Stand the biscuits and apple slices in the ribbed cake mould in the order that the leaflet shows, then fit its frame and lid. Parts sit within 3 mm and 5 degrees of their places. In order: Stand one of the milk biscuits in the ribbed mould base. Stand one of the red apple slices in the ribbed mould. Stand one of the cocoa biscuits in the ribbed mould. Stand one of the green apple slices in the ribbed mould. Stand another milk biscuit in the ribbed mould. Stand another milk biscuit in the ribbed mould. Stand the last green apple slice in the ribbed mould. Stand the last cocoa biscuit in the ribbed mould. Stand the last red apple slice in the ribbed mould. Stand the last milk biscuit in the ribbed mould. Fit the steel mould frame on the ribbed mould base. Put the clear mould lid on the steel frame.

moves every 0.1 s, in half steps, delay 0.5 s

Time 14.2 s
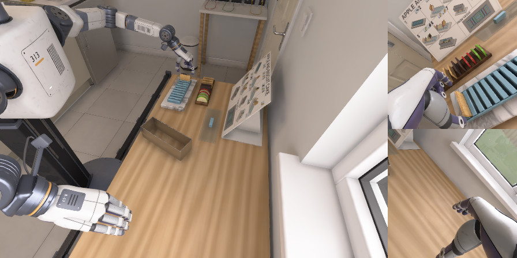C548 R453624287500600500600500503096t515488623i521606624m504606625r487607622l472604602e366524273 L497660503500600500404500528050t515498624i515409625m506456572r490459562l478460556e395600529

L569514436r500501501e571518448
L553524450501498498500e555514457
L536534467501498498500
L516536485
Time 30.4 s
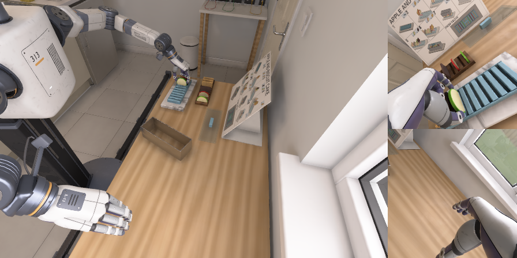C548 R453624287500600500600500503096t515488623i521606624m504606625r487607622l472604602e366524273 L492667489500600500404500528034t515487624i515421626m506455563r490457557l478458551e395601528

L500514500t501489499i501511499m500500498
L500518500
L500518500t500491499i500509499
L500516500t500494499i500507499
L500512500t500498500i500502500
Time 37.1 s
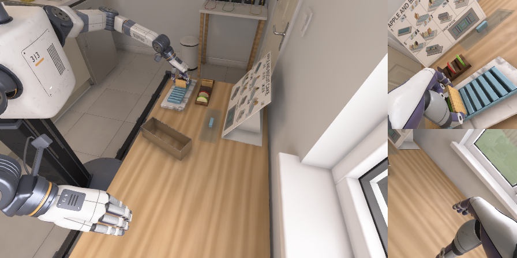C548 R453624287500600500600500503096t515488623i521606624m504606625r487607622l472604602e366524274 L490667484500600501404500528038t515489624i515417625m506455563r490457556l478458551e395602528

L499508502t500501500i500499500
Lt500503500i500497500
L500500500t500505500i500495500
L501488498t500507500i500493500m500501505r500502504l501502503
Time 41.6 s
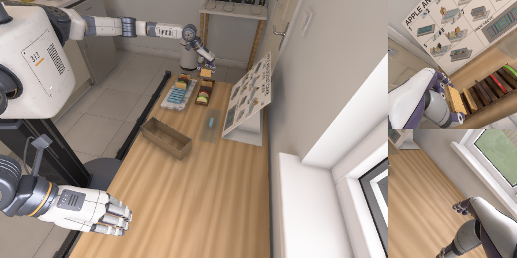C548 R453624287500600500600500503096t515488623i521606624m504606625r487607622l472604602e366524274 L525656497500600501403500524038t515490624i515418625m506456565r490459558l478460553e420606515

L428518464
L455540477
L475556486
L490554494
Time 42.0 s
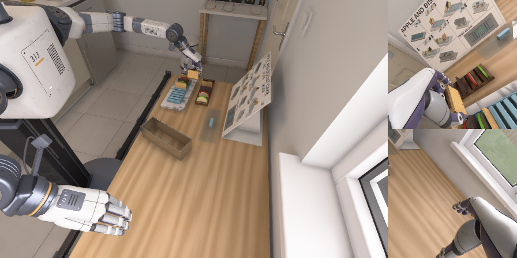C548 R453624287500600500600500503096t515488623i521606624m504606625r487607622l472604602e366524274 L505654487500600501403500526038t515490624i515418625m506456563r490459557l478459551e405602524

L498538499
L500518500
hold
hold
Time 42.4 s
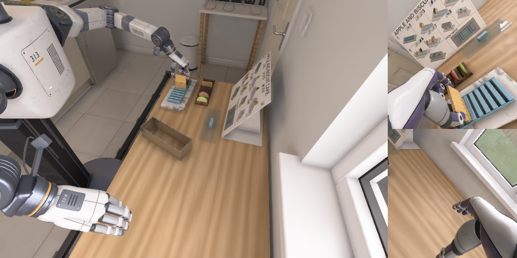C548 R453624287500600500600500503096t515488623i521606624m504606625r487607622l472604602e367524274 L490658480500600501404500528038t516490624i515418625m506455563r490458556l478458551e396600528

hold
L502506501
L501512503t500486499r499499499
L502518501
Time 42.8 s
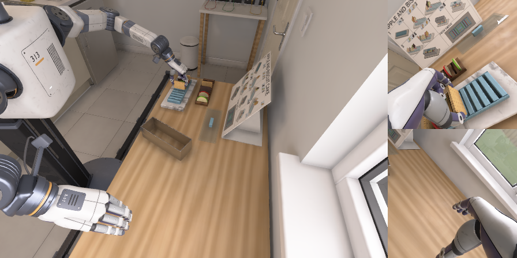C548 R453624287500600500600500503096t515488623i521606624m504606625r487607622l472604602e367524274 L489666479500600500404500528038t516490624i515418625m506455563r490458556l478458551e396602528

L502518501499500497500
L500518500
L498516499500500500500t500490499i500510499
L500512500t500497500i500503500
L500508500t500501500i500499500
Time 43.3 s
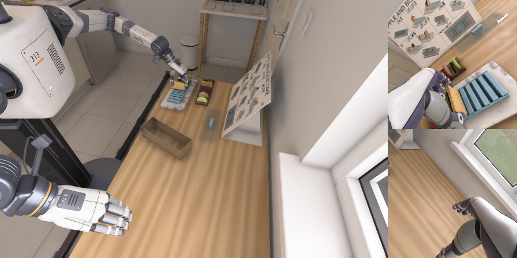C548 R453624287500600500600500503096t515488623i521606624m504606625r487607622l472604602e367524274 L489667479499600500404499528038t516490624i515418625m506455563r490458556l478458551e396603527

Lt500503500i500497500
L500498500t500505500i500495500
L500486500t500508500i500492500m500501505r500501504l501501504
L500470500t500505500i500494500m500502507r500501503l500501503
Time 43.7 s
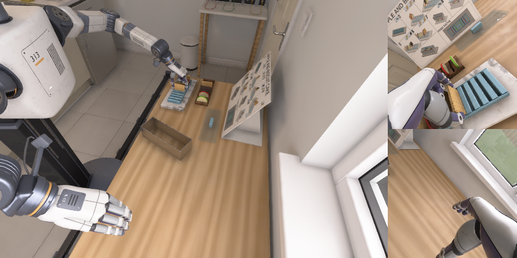C548 R453624287500600500600500503096t515488623i521606624m504606625r487607622l472604602e367524274 L489671479500600500404500528038t515490624i515418625m506455563r489457556l478458551e396604527

L503448499m500501509r500502507l501502506
L508432497m500500506r500501504l500501503
L524440488m500499504l500500503
L544462474500498500500r500500502l500500502
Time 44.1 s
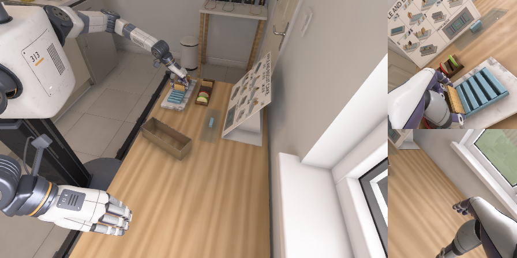C548 R453624287500600500600500503096t515488623i521606624m504606625r487607622l472604602e367524274 L489672479500600500404500528042t515493624i515415625m506455563r489457556l478458551e396605527

L569488460e568524468
L589504451500496500500m500500501r500500502
L598512445500496500500r500500502l501500501
L595516446500496500500l501500501
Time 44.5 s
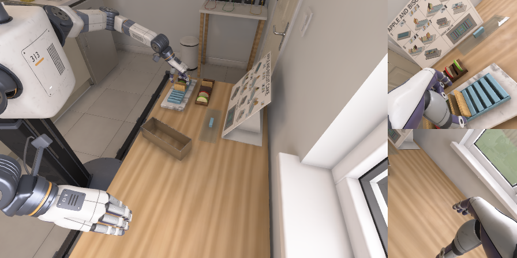C548 R453624287500600500600500503096t515488623i521606624m504606625r487607622l472604602e367524274 L490662479500600500404500528049t515498624i515409625m506457572r490459562l478460556e396602528

L577524456
L555534468501498498500l500501501
L532538484501498498500
L513534494
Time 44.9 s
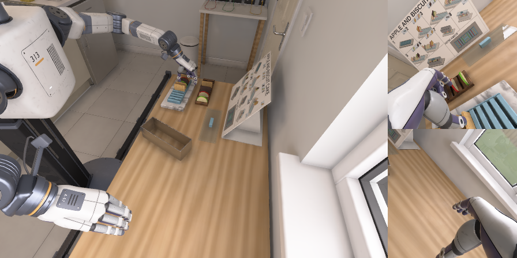C548 R453624287500600500600500503096t515488623i521606624m504606625r487607622l472604602e367524274 L503658471500600500404500526050t515497624i515409625m506456574r490459564l478460558e409606521

L503520499r500500501
L500508500
hold
hold
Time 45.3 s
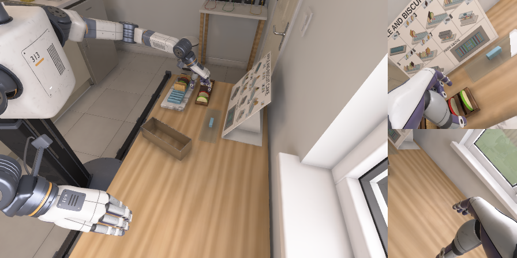C548 R453624287500600500600500503096t515488623i521606624m504606625r487607622l472604602e367524274 L519663462500600500403500524050t515497624i515409625m506456574r490459565l479461559e424612509

L498510499
L498522499
L498538499
L500544500t500494500i500506500
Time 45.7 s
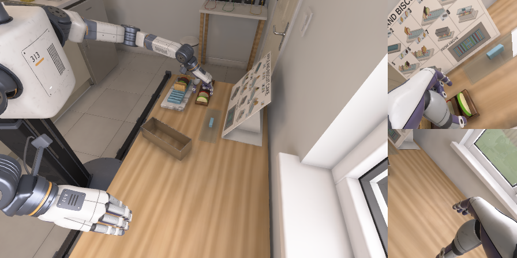C548 R453624287500600500600500503096t515488623i521606624m504606625r487607622l472604602e367524274 L521667461500600500403500524050t515497624i515409625m506456574r490459566l478461560e425614507

L500542500t500488500i500512500
L502530501
L500514500t500497500i500503500r500500499
Lt500493500i501507500m500500498r500500497l501499498
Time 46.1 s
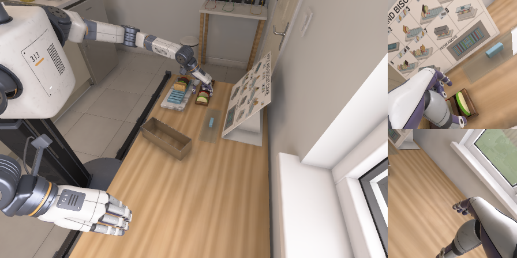C548 R453624287500600500600500503096t515488623i521606624m504606625r487607622l472604602e367524274 L521669461500600500403500524050t515497624i515409625m506456574r490459566l478461560e425615507

Lt500488499i501512499m500500497
Li501513499m500500497r500500497l501499497
Lt501487498i501514498m500500497r500500497l501500497
L500500500t501487498m500500497
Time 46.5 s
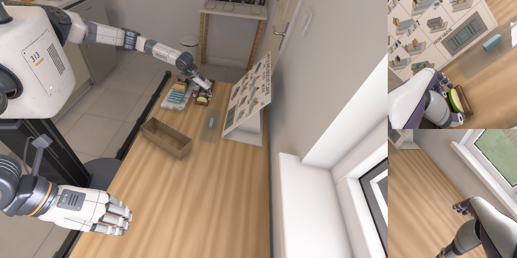C548 R453624287500600500600500503096t515488623i521606624m504606625r487607622l472604602e367524274 L521677461500600500403500524036t515489625i515418625m506456574r490459566l478461560e424618505

L500490500i501514498m500500497r500500497l500500498
L500474500t501487499m500500497r500500497l500500498
L502444501e504474512
L497422501t501488499i502511499m500500497r500499497l500499498e504464519
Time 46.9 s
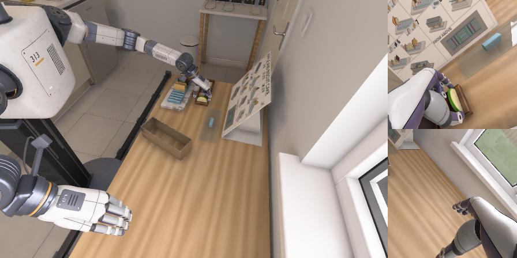C548 R453624287500600500600500503096t515488623i521606624m504606625r487607622l472604602e367524274 L521678461500600500403500524034t515487625i515419625m506456572r490459563l479460557e424619505

L487416506t500489499i501510499m500500497l500499498e494462526
L470428512t500491499i501509499m500500497r500499498
L445450522500502500500i500508499m500499498r500499498l500499498
L420472530500504500500t501492499m500499498
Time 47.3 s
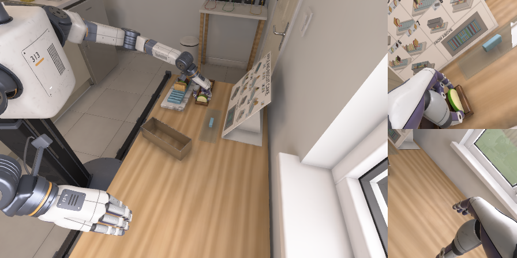C548 R453624287500600500600500503096t515488623i521606624m504606625r487607622l472604602e367524274 L521676461500600500403500524033t515487624i515421625m506456568r490460560l479460554e424618506

L403486536499504502500r500499499l500499499
L400494539499504502500t500491499i501509499r500499499
L407504535t500489499i501511499
L425516527499504502500t500488499
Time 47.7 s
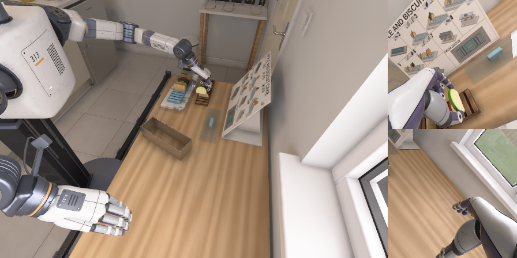C548 R453624287500600500600500503096t515488623i521606624m504606625r487607622l472604602e367524274 L518660462501600500403501524033t515487624i515421625m506456564r490459557l478459552e423611511

L451536518
L475554510
L490554505t500489499
L497538501
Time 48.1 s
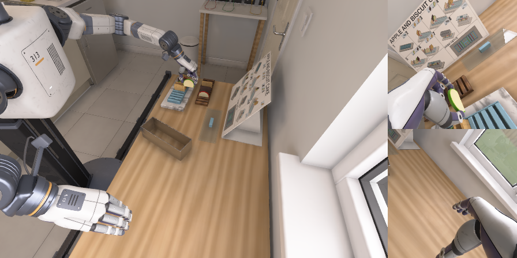C548 R453624287500600500600500503096t515488623i521606624m504606625r487607622l472604602e367524274 L499656469501600500404501526034t515487624i515420625m506455563r490458556l478458551e407605523

L500520500
L500506500t500491499i501510499
hold
Li501509499
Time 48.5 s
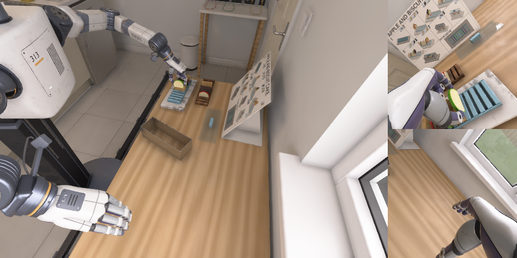C548 R453624287500600500600500503096t515488623i521606624m504606625r487607622l472604602e367524274 L488662473500600500404500528034t515486624i514420625m506455563r490457556l478458551e397603527

Lt501491499
L500506500
L500512500
L500516500t500489499i501510499
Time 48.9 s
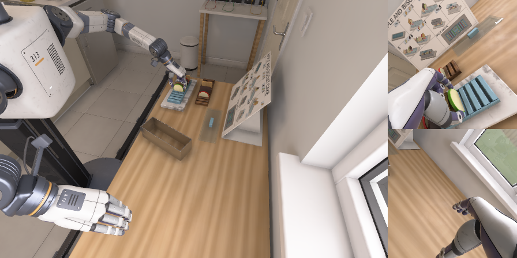C548 R453624287500600500600500503096t515488623i521606624m504606625r487607622l472604602e367524274 L487667474500600500404500528034t515487624i514420625m506455563r490457556l478458551e397604527

L500518500
L500518500i501511499
L500516500t500492499i501508499
L500512500t500497500i500503500
L500508500t500501500i500499500
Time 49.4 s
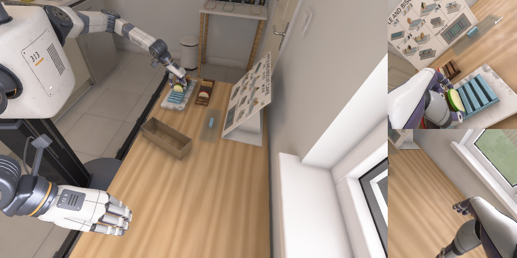C548 R453624287500600500600500503096t515488623i521606624m504606625r487607622l472604602e367524274 L487669474500600500404500528034t515487624i515420625m506455563r490457556l478458551e397605527

Lt500503500i500497500
L500500500t500505500i500495500
L500490500t500510500i500489500m500501505r500500503l501501504
L500474500m500501506r500501504l500501503
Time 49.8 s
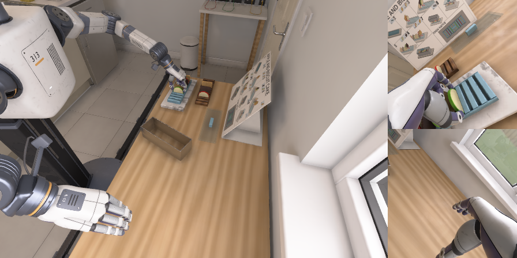C548 R453624287500600500600500503096t515488623i521606624m504606625r487607622l472604602e367524274 L487672474500600500404500528034t515487624i515420625m506455563r490457556l478458551e397606526

L500450500t500505500i500495500m500500506r500502507l501502506
L504434501m500500506r500501503l500501503e498470510
L514434503m500500506r500500502l500500503
L531450508r500500502l500500502
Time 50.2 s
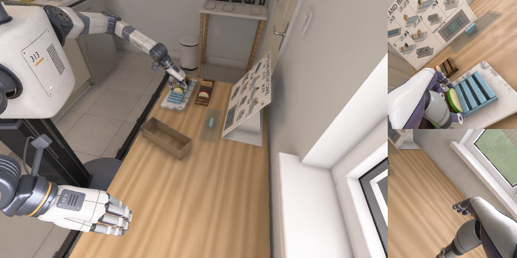C548 R453624287500600500600500503096t515488623i521606624m504606625r487607622l472604602e367524274 L487673474500600500404500528040t515491624i515416625m506455563r490457556l478458551e397607526

L557474513500498500500
L580494520
L596506524500496500500r500500502l501500501
L601510526
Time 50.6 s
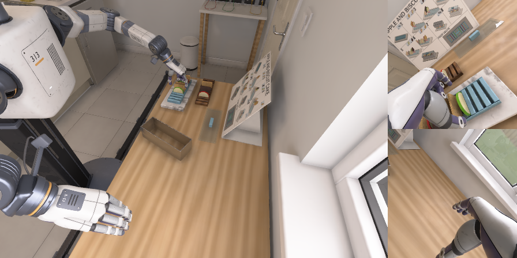C548 R453624287500600500600500503096t515488623i521606624m504606625r487607622l472604602e367524274 L488662474500600500404500528050t515498624i514409625m506456571r490459562l478460556e397603527

L600512525501496498500r500500502l500500501
L596514524501496498500
L576524518r500501501l500501501
L553534514
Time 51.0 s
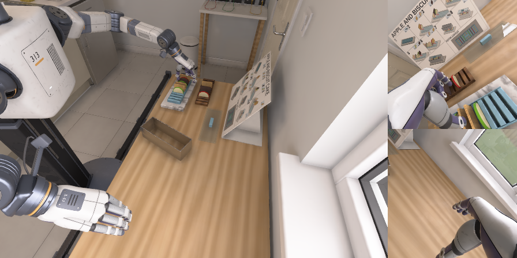C548 R453624287500600500600500503096t515488623i521606624m504606625r487607622l472604602e367524274 L498657476500600500404500527050t514498624i515409625m506456574r490459563l478460558e403604525

L527536508
L509530504e507504492
L501518503
hold
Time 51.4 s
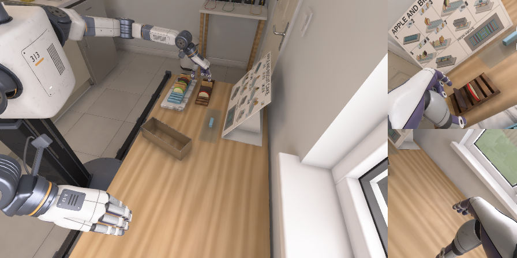C548 R453624287500600500600500503096t515488623i521606624m504606625r487607622l472604602e367524274 L521660482500600499403500524050t514498624i515409625m506456574r490459566l478460559e418608515

hold
hold
L498510499500498500500
L498520499
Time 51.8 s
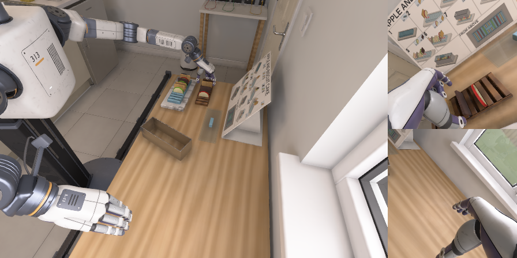C548 R453624287500600500600500503096t515488623i521606624m504606625r487607622l472604602e367524274 L526667484500600500403500524050t515498624i515409625m506456574r490460566l479461560e424611510

L500534500
L500540500t500494500i500507500
L500536500t500488500i500512500
L500526500t501498500i501502500
L500514500t501494500i501505500m500500499r500500499l500499499
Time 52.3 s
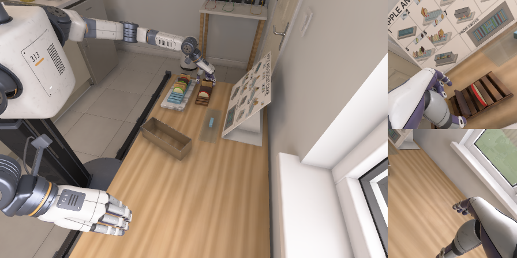C548 R453624287500600500600500503096t515488623i521606624m504606625r487607622l472604602e367524274 L526668484500600500403500523050t515498624i515409625m506456574r490460566l479461560e423611510

Lt501490500i501510500m500500497r500500497l501500497
Lt501486499i501514499
L500498500t500487499m500500497r500500497l501500497
L500488500t500486499i501513499m500500497r500500497l501500497
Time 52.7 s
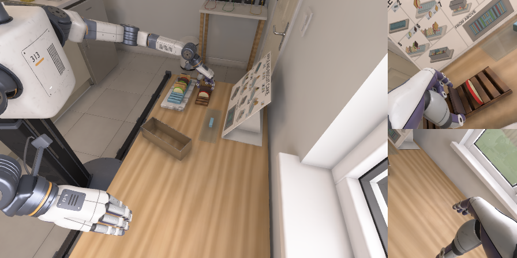C548 R453624287500600500600500503096t515488623i521606624m504606625r487607622l472604602e367524274 L526676484500600500403500523040t515491624i514416625m506456574r490460566l479461560e424614508

L500474500m500500497
L502448501m500500497r500500497l500500498
L498430499t501486499m500500497r500500497l500500498
L489422496
